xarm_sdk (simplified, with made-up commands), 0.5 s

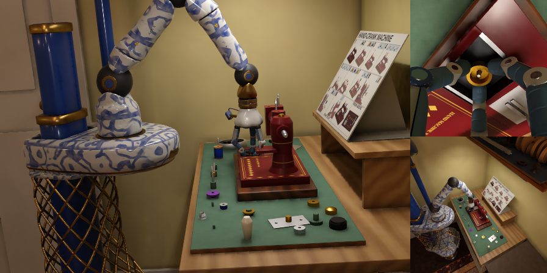R 437 162 59, 0 1 -100, 82 58 0, 25, tips 0 -19 146, 18 10 146, -18 12 146. Base. Camera 952 -1275 482, -41 88 -23, 91 41 -7
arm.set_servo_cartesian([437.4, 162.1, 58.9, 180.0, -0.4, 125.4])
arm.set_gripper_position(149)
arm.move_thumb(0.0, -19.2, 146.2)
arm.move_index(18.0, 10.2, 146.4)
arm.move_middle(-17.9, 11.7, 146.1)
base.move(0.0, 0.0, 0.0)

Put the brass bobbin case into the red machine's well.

arm.set_servo_cartesian([437.5, 162.1, 59.0, 179.9, -0.4, 125.4])
arm.set_gripper_position(183)
arm.move_thumb(0.0, -22.8, 146.6)
arm.move_index(20.7, 11.5, 146.8)
arm.move_middle(-21.2, 13.4, 146.8)
base.move(0.1, 0.0, 0.0)
